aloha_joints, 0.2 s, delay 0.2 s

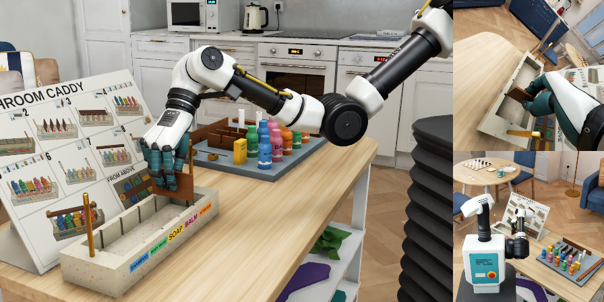R joints 48 3 77 31 -91 -42, 648 -187 88, 4 4 -100, 67 74 5, 0, tips 15 39 124, 24 53 125, 6 54 125, -10 43 56, -22 42 51. Torso joints 294. Base. Camera 749 636 429, -23 -92 -32, -97 25 -1
[0.834, 0.059, 1.342, 0.540, -1.587, -0.726, 0.00, 0.015, 0.039, 0.124, 0.024, 0.053, 0.125, 0.006, 0.054, 0.125, -0.010, 0.043, 0.056, -0.022, 0.042, 0.051, 0.294, 0.000, 0.000, 0.000]

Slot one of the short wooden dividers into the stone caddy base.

[0.832, 0.058, 1.337, 0.539, -1.580, -0.729, 0.00, 0.017, 0.059, 0.115, 0.021, 0.043, 0.121, 0.005, 0.044, 0.120, -0.010, 0.043, 0.056, -0.022, 0.042, 0.051, 0.294, 0.000, 0.000, 0.000]
